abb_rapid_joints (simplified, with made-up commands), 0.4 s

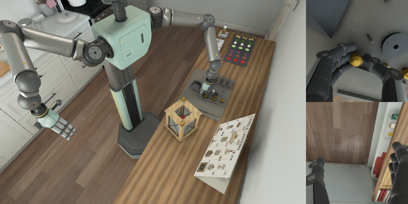R joints 41 138 -50 121 -72 30 67, 201 -593 423, 1 0 -100, 91 41 1, 126, tips 0 -75 145, 23 74 147, 0 74 147, -23 74 147. L joints 78 51 -120 88 -51 -7 -19, 478 361 30, 0 0 -100, 82 57 1, 24, tips 0 21 145, 23 -10 147, 0 -21 146, -23 -18 147. Torso joints 931. Base. Camera 864 -557 1188, -45 40 -80, 72 69 -6
T_ROB_R: MoveAbsJ [40.5,138.0,-49.8,121.1,-71.6,29.9,66.9], v10, fine, tool0;
T_ROB_R: g_MoveTo 126.1;
T_ROB_R: Set_thumb [0.0,-75.3,145.1];
T_ROB_R: Set_index [23.0,73.7,146.7];
T_ROB_R: Set_middle [0.0,73.7,146.7];
T_ROB_R: Set_ring [-23.0,73.7,146.7];
T_ROB_L: MoveAbsJ [78.0,51.2,-119.8,88.4,-50.5,-6.9,-18.6], v10, fine, tool0;
T_ROB_L: g_MoveTo 23.7;
T_ROB_L: Set_thumb [0.0,20.6,145.0];
T_ROB_L: Set_index [23.0,-9.7,146.8];
T_ROB_L: Set_middle [0.0,-20.8,146.5];
T_ROB_L: Set_ring [-23.0,-18.1,147.0];
Set_torso [931.1];
Set_base [0.0,0.0,0.0];

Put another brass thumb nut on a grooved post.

T_ROB_R: Set_middle [0.0,73.6,146.8];
T_ROB_R: Set_ring [-23.0,73.6,146.8];
T_ROB_L: g_MoveTo 6.8;
T_ROB_L: Set_thumb [0.0,13.6,143.0];
T_ROB_L: Set_index [23.0,-5.3,145.2];
T_ROB_L: Set_middle [0.0,-17.8,146.0];
T_ROB_L: Set_ring [-23.0,-13.0,145.5];
Set_base [0.1,0.1,0.0];
